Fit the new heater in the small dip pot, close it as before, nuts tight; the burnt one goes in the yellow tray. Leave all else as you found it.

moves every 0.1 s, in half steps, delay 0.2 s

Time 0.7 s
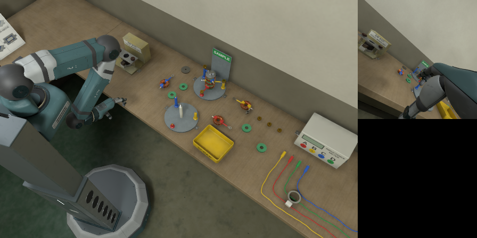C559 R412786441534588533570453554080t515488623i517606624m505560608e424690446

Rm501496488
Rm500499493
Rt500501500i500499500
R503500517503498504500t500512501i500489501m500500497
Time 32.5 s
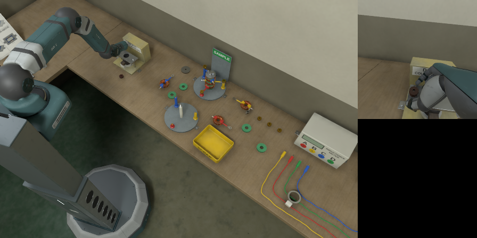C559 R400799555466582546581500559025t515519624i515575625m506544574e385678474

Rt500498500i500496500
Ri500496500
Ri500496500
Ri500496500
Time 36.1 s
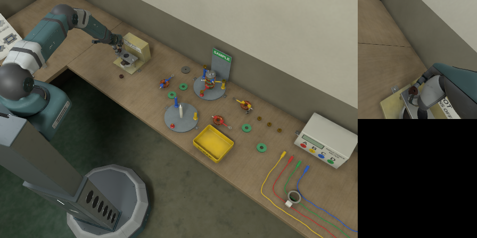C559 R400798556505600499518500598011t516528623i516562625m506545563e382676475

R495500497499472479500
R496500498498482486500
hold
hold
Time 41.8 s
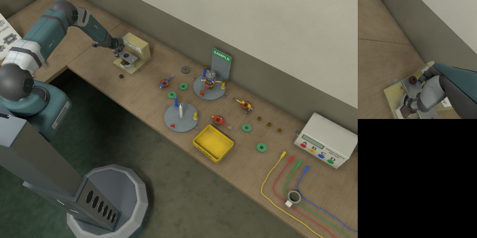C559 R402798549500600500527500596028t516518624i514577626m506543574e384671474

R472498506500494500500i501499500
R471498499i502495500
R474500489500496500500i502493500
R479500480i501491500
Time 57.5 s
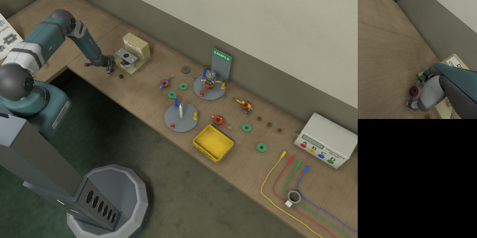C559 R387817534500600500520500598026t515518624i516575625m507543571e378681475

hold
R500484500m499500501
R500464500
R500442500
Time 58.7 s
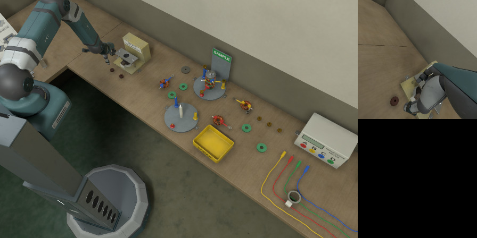C559 R393794537494600503533499594041t515508624i515585625m506543574e382660474

R558498527508532515500
R558502527508530515500
R556506526508528515500
R544522520508522511500
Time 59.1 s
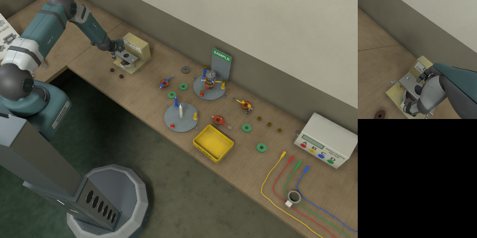C559 R406794544483598512556500583042t515508624i515586625m506543574e388664473

R528536512505514507500
R513540505
R506530501502502501500
R503516499
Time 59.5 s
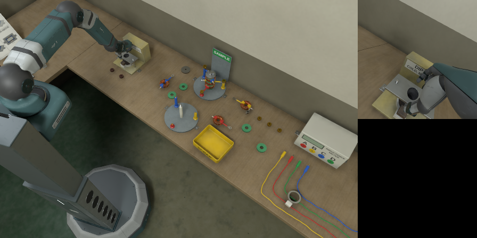C559 R410799546480597516563500578042t515508624i515586625m506543574e390673472

R501506498
R501500498500500500500
Rt501505500i500494500
hold
Rt500505500i500495500
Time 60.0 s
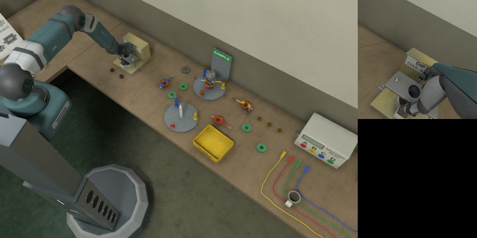C559 R411802546480596517564500577042t515508624i515586625m506543574e391675472

Rt500504500i500499500
Rt500502500i500496500
Rt501511499i501487499m501500498
Rt501520497i502479497m501500497
Rt501523496i502477496m500500497
Rt501525496i502475495m500500497
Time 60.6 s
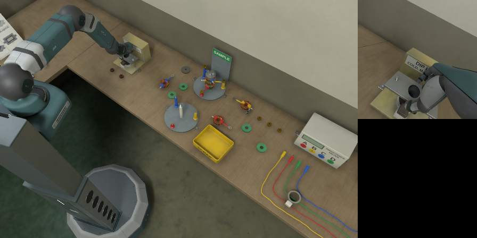C559 R411802546480597517564500577033t515513624i516579625m507543572e391675472

Rm500500497
Rm500500497
Rt502525495m500500497
hold
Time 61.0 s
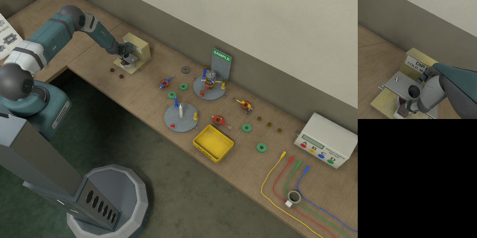C559 R411802546480597517564500577033t515513625i515578625m506543569e391675472

R500498500m500500497
R500488500
R500474500
R500462500m500501498
R500454500
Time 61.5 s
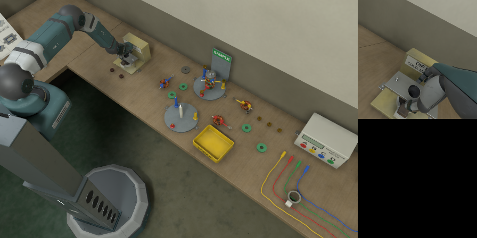C559 R411799546480596517564500577032t515514624i515579625m506543565e391673472

R500440500
R503430504
R512440515
R526458533500502500500
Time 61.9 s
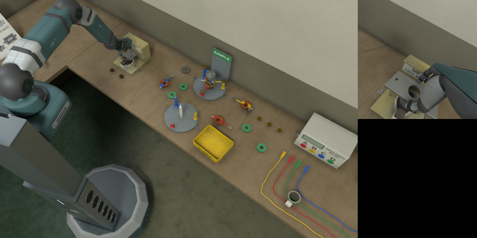C559 R411789546480596517564500577033t515514624i515579625m506544563e391661472

R542478550500504500500
R552492562500504500500
R552502562500504500500
R546508555500504500500
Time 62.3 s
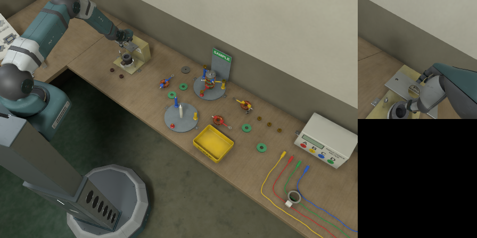C559 R417782554480597517565500576033t515514624i515579625m506544563e392663471

R530518533
R514526512
R504518502
R501508498t501518497i502481497
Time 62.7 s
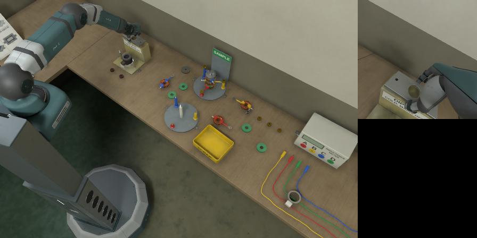C559 R425785564480597517566501575033t515514624i515579625m506544563e394676471

Rt500506499i500493499
Rt500499500i500501500
Rt500497500i500503500
Rt500496500i500505500
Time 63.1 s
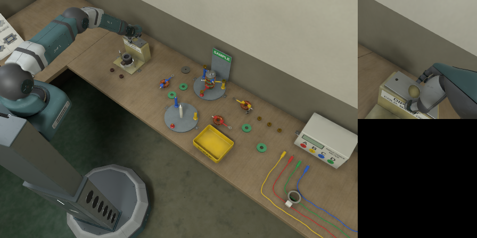C559 R425787564481597517567500575035t515512624i515580625m506544563e394677471

Rt500491500i500510500m500499505
Rt500494500i500508500m500499507
Ri500504500m500499507
Rm500500506
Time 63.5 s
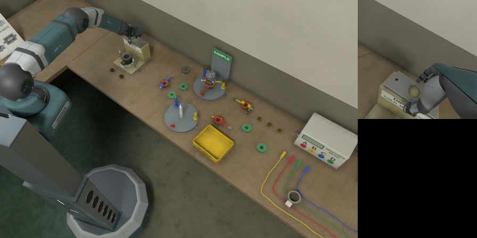C559 R425787563481597517567500575047t515505624i515589625m506543568e394677471

Ri501499500
hold
Rt500501500
Rm500500501
R500496500
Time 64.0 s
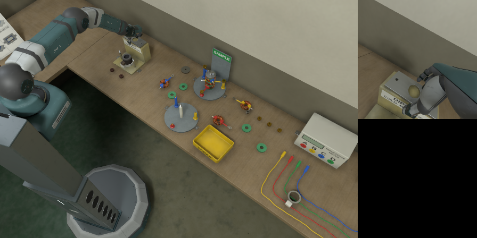C559 R425787563481597517567500575047t515504624i515589625m506543574e394677471

R500484500
R498472499501498498500t500501500i500499500
R492474494497490492500t500506500i500494500m500500499
R486482488496480487500t500501500i500499500m500501500
R483490485494474481500t500508500i500492500m500500499
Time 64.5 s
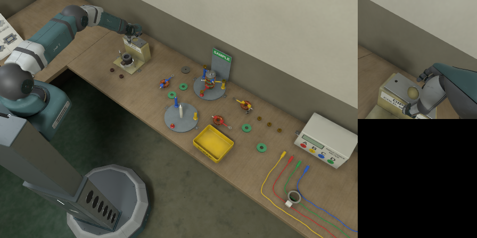C559 R425783563481597517566499575046t515505624i516588625m506543574e394672471

R481496484493472479500t500499500i500502500m500500501
R479500483493472479500
R479500483493472479500
R479500483493470479500
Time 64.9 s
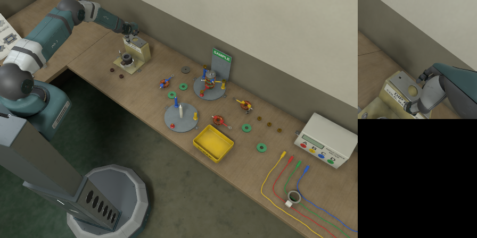C559 R422781560492599511550495586040t515509624i515584626m506543574e392666472

R479500480493470479500
R479500480495472479500
R480500481495472479500
R480500481493470479500
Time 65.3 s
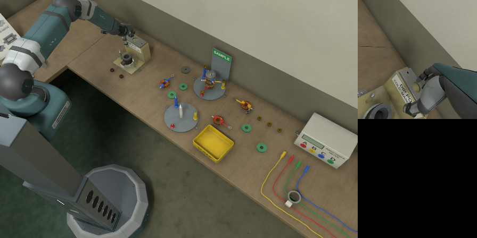C559 R418781556506600506530493595043t515507624i515587625m506543575e390662472

R479500483494470477500
R479502480494470477500
R479502480496472478500
R480502481495472479500
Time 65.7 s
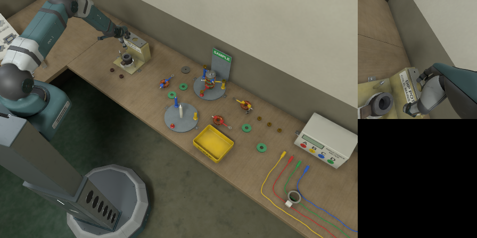C559 R414781552522598505507493600043t515507624i515587625m506543575e388659472

R480506481495474479500
R484514483494476481500
R487528487496480485500
R491552491497488492500
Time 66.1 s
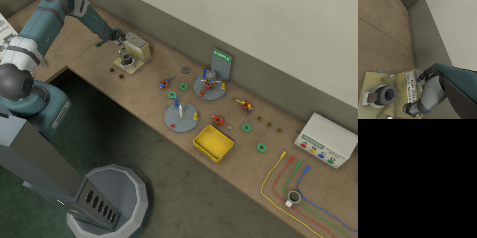C559 R411782548535593507487497599043t515507624i515587625m506543575e386657473

R496572498499496497500
R500578500
R500570500
R500552500
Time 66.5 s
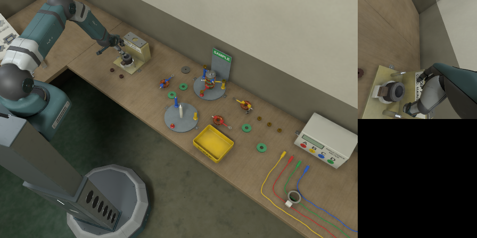C559 R410796547540591508480500598043t515507624i515587625m506543575e386669474

R498534499
R498516499
R500506500
R500500500
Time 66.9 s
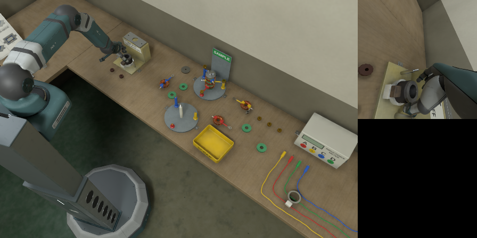C559 R410804546540591508480500598043t515507624i515587625m506543575e386677474

Rt500505500i500495500
hold
Ri500495500
Rt500504500i500495500
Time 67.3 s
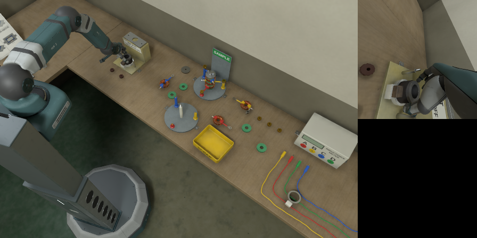C559 R410804546540591508480500598040t515509624i515584626m506543575e386677474

Ri500495500
Rt500503500i500495500
Rt500504500i500495500
Rt500499500i500499500
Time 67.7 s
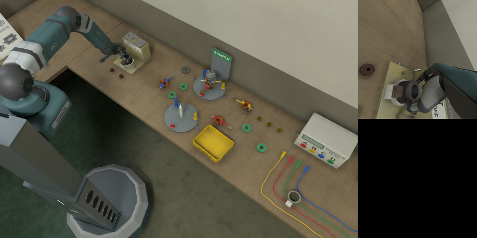C559 R410804546540591508480500598032t515514624i516578626m506543575e386677474

Rt500507499i500493499m500500498
Rt501515498i501485497m500500497
Rt502520497i502480496m500500497
Rt501519497m500500497
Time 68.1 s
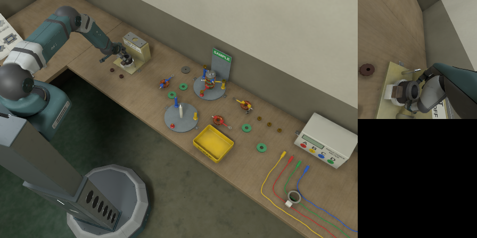C559 R410804546540591508480500598029t515516624i515576625m506544573e386677474

Rt501520497i502480496m500500497
Rt501520496m500500497
Rm500500497
R500498500m500500497
R500486500
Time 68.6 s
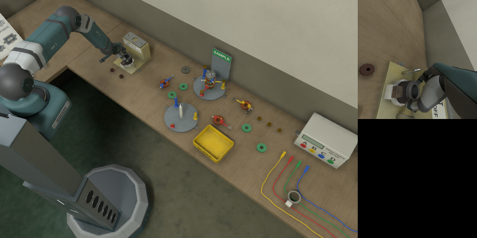C559 R410804546540591508480500598028t515517624i515576625m506544568e386677474

R500474500i503479495m500500497
R502466501
R500464500
R500458500m500501498
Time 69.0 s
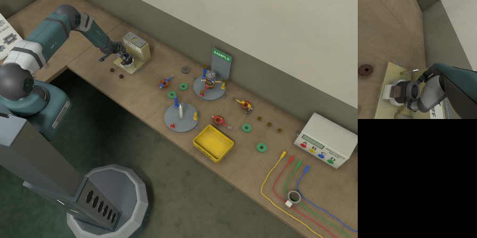C559 R410801546540591508480500598028t515517624i515576625m506544565e386673474

R501452498
R509448487500502500500
R520450470500506500500
R537464445500510500500
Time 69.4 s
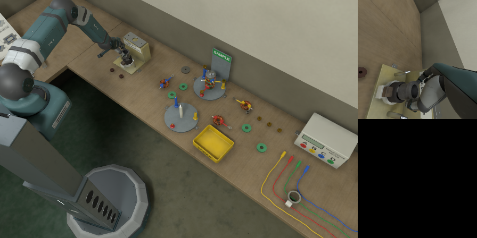C559 R410791546540591508480500598029t515517624i516575625m506545563e386663474

R551484425500514500500
R559496413500516500500
R559502413498516499500
R551516425498514499500
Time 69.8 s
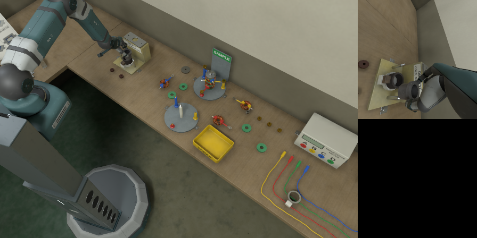C559 R418786534540591506488499599029t515517624i516575625m506545563e392655470

R540532442500512500500
R527550464500508500500
R516564481
R506574492
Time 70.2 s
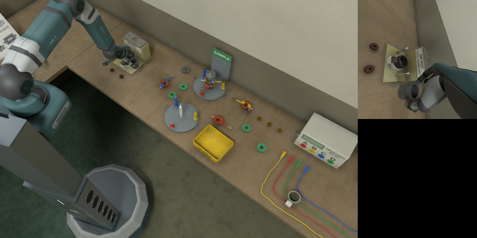C559 R427791520541591502497499600029t515517624i516575625m506545563e399658468

R502574496
R501556498500500500500
R500536500
R500516500
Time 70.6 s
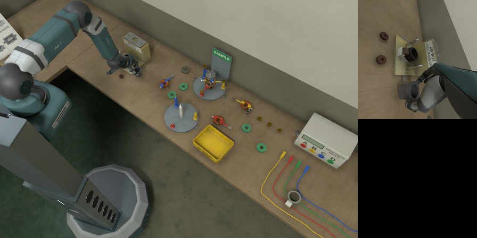C559 R428806518541591501498500600029t515517624i516575625m506545563e400672468

R498506499t500515498i501484497
Rt500505499i500495499
Rt500499500i500501500
Rt500497500i500503500
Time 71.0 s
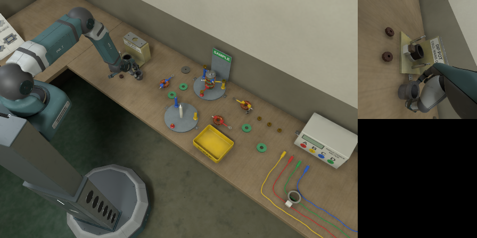C559 R428809518541591501498500600031t515515624i515577625m506545563e400675468

Rt500496500i500505500
Rt500489500i500512500m500499505
Rt500491500i500510500m500498507
Rt500495500i500505500m500498507
Rm500500506
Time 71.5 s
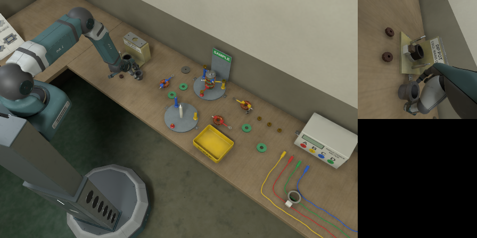C559 R428809518541591501498500600045t515505624i515588625m506543568e400675468

Rm500501504
Rm500501503
hold
hold
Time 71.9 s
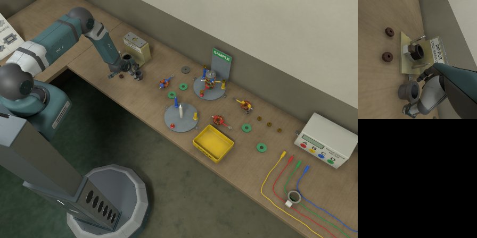C559 R428809518541591501498500600046t515505624i515588625m506543574e400675468

R500484500
R500464500
R500444500
R497432505t500501500
R487438521500496500500
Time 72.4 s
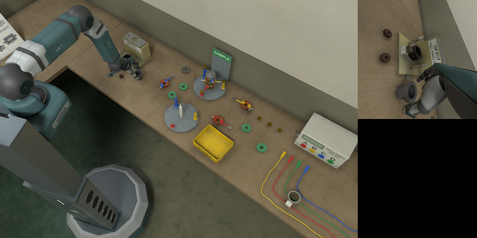C559 R428804518541591501498500600046t515505624i515588625m506543574e400668468

R473454540500492500500
R457476563500488500500
R446490580500484500500
R440498588500484500500
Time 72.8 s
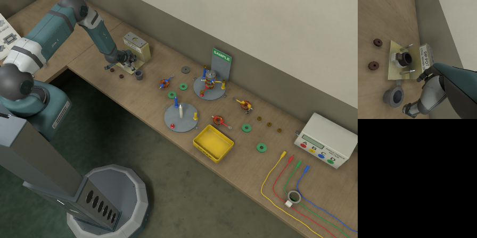C559 R425793524541591503494499600045t515506624i515588625m506543574e396660469

R441502587500484500500
R451518571500488500500
R464538549500492500500
R480554526500496500500
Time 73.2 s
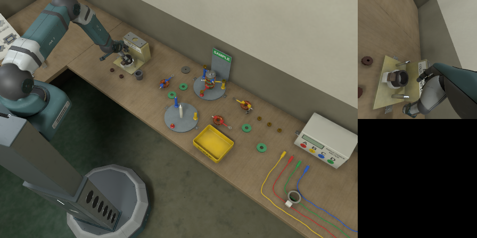C559 R413793542540591507483500598045t515506624i515588625m506543574e387666473

R491560509
R497550501
R498534499
R498516499
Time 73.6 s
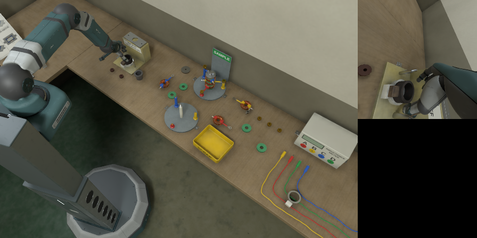C559 R410804547540591508480500598045t515506624i515588625m506543574e386678474

hold
hold
Rt500505500i500495500
hold
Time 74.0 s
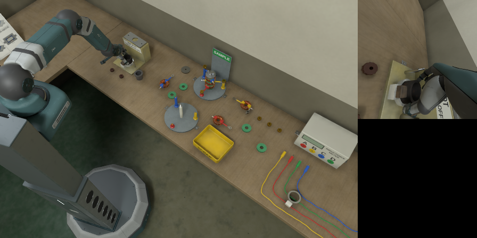C559 R410807547540591508480500598045t515506624i515588625m506543574e386681473

Ri500495500
Rt500504500i500495500
Rt500504500i500495500
Ri500495500
